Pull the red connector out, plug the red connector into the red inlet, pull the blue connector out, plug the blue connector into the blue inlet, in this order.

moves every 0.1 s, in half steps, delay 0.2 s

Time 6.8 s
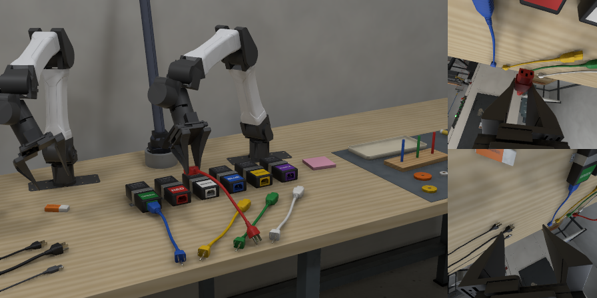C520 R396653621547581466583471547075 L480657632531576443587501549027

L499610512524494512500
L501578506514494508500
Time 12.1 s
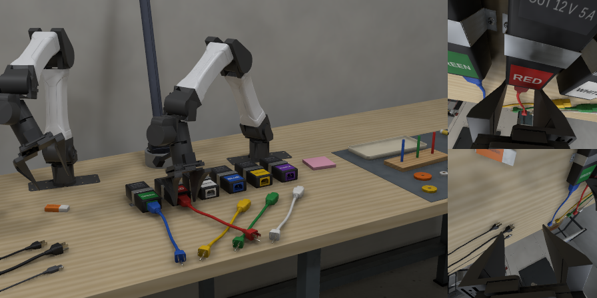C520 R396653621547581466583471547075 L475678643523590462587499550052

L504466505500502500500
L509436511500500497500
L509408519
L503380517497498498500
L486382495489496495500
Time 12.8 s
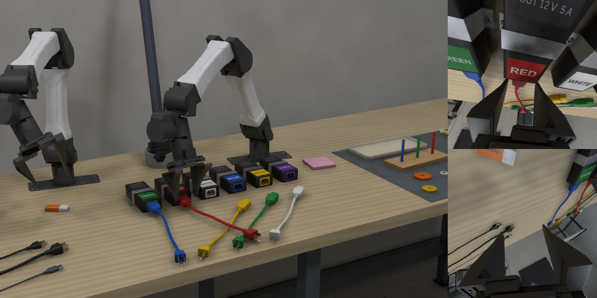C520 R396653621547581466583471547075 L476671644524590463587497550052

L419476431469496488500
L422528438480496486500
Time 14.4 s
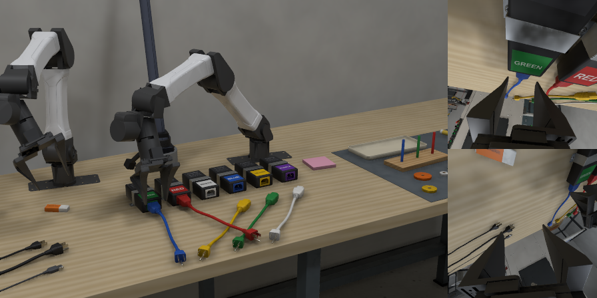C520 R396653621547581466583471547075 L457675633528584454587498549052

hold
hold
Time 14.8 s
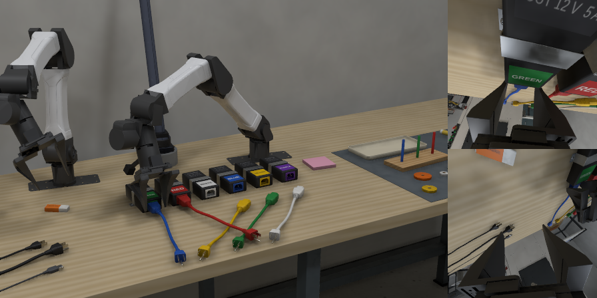C520 R396653621547581466583471547075 L457677633528585455587498550052

L492528497503498502460
L492528497503498502460
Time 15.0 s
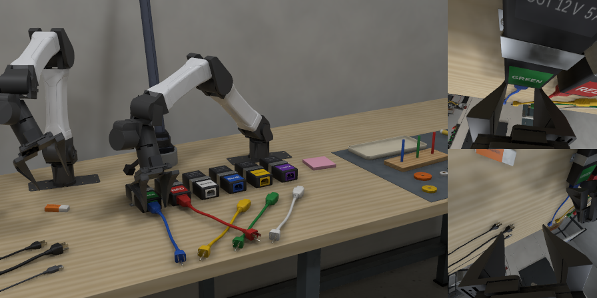C520 R396653621547581466583471547075 L457677633528585455587498550052

L494526498503498502490
L494526498503498502490
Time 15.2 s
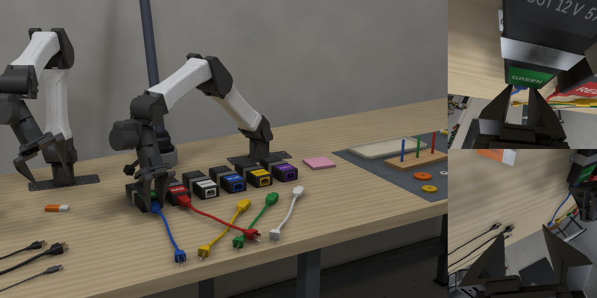C520 R396653621547581466583471547075 L457677633527585455587498550027

L494526498503498502490
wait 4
L551496431475484490500
L614458362447468478500
L697400284412440462500
L761354231387422452500
L703388273409440463500
L624432337441466476500
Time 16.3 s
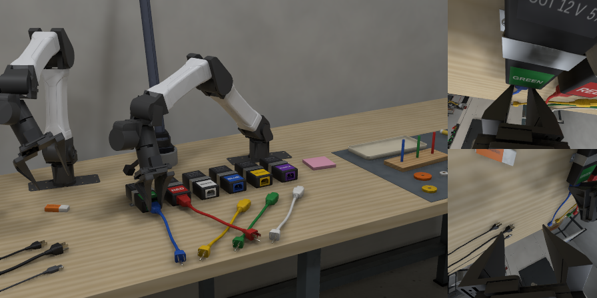C520 R396653621547581466583471547075 L458677631528585455586498551026

L569452402464482485500
R500500500 L472492522506510502500
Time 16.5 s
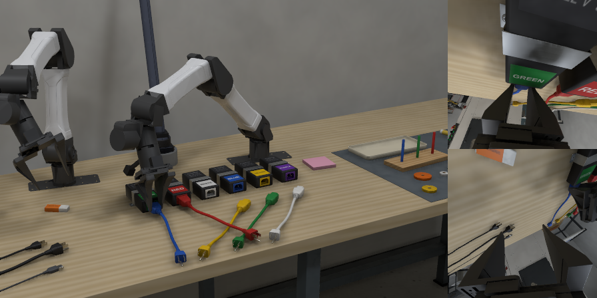C520 R396653621547581466583471547075 L463675624534579449583500555026

L403524583523528506500
L412526580
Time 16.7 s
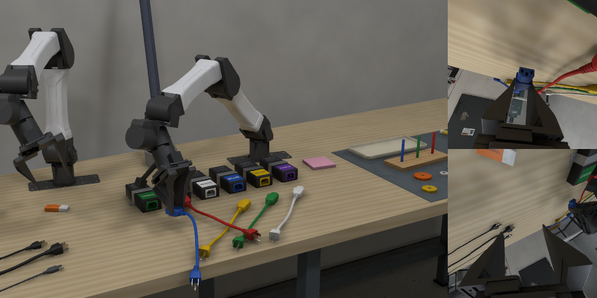C520 R396653621547581466583471547075 L476669611543570444576506565026

R500500500
hold
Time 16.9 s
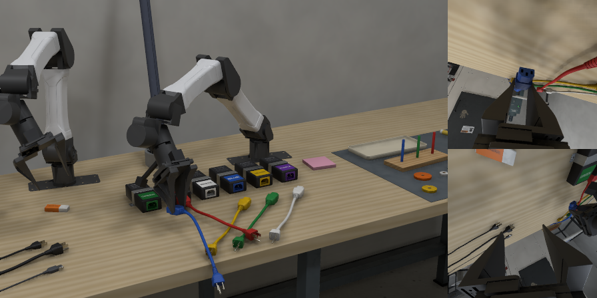C520 R396653621547581466583471547075 L466670617537573443581505558026

hold
L518458510497500490500
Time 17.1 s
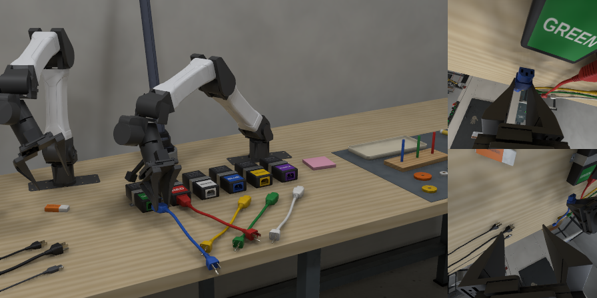C520 R396653621547581466583471547075 L462671621533576444583504555026

L518410510485502482500
L520362517474504474500
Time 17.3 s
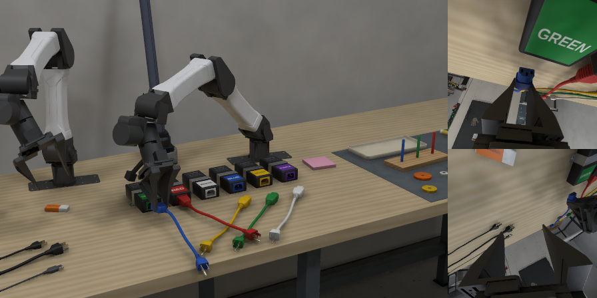C520 R396653621547581466583471547075 L462671621534576444583504555026

L521314519464506468500
L514278529457512467500
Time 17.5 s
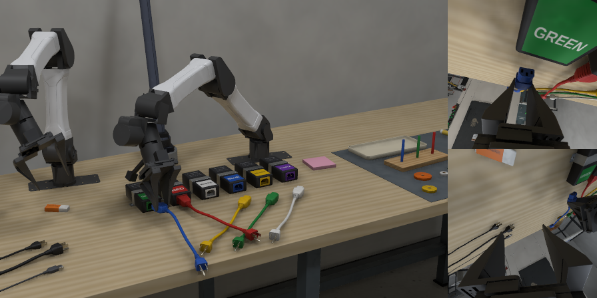C520 R396653621547581466583471547075 L463671622536575444583501555026

L518266537455514471500
L551296538458512483500
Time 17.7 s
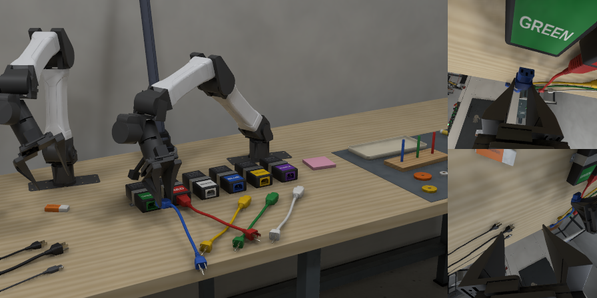C520 R396653621547581466583471547075 L464663623540569440584498554026

L590346536467506494500
L625412541484506501500
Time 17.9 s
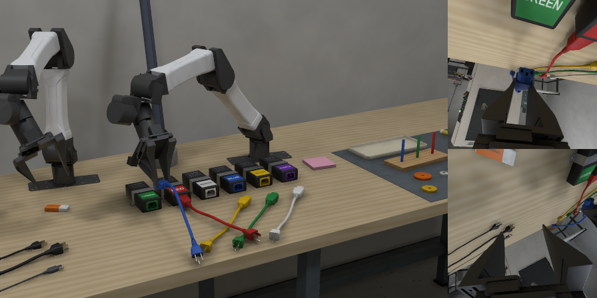C520 R396653621547581466583471547075 L463649626540561431587499550026

L638462540495506507500
L641490540501506508500
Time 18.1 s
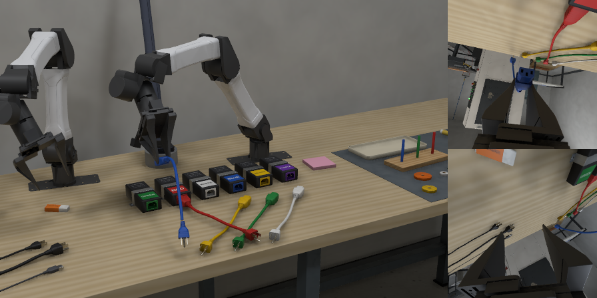C520 R396653621547581466583471547075 L469638631539556427588500548026

L633500544506508509500
L625496548505512511500
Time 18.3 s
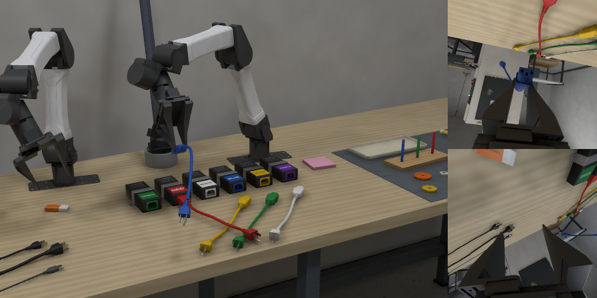C520 R396653621547581466583471547075 L482637635541557428587499549026

L619492547504512512500
L616502544504510515500
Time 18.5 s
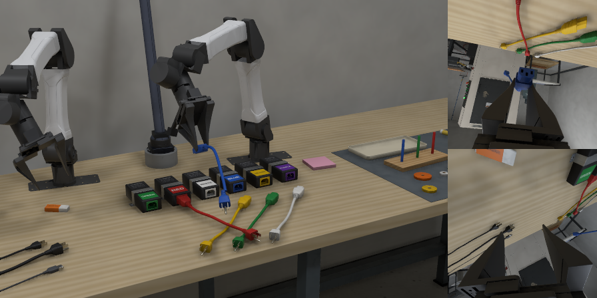C520 R396653621547581466583471547075 L493639639541560431587497549026

L602522539506508516500
L570566529512506518500
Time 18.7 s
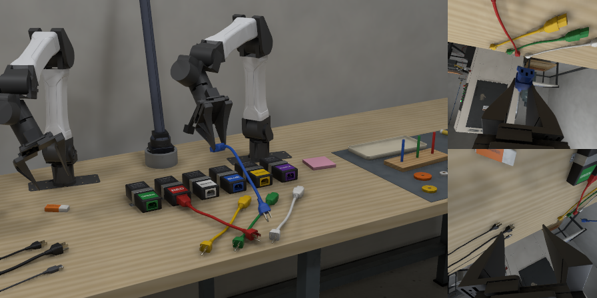C520 R396653621547581466583471547075 L504640644540563433587497549026

L536606522518502520500
L506636516522500520500
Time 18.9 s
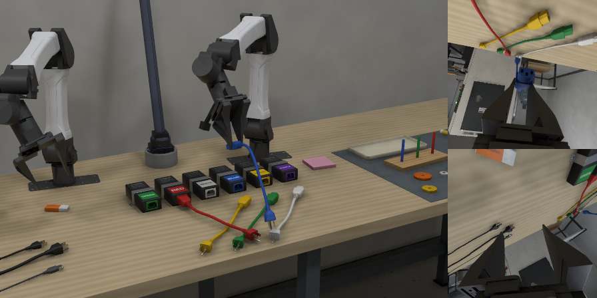C520 R396653621547581466583471547075 L514642648539566435586498550026

L488646514521496522500
L483634510518494520500
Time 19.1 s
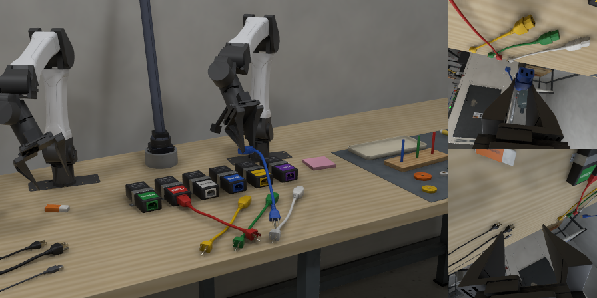C520 R396653621547581466583471547075 L518650651537571440586498551026

L485614507515492518500
L490576503508494513500
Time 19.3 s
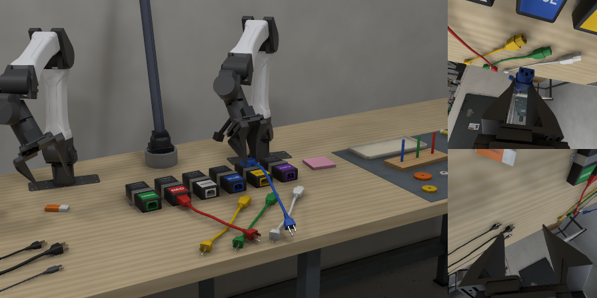C520 R396653621547581466583471547075 L518661654536576446586496551026

L493546495503494510500
L496526492498496506500
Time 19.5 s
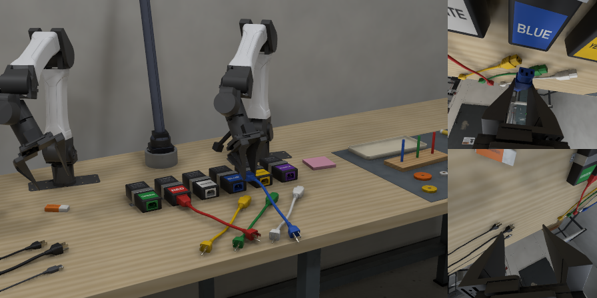C520 R396653621547581466583471547075 L518669656535581452585494552026

L496518492
hold
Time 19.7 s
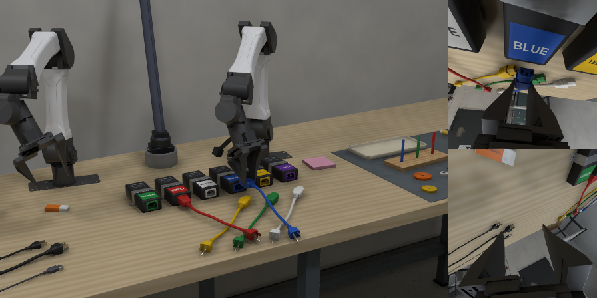C520 R396653621547581466583471547075 L517672656534582453585494552026

hold
L490520508508498506500
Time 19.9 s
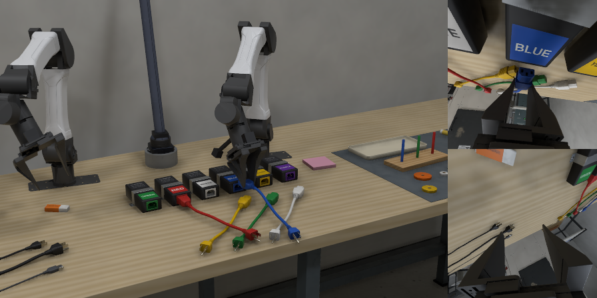C520 R396653621547581466583471547075 L517672656534582453585495552026

L485526519514500508500
L481534523519502511500
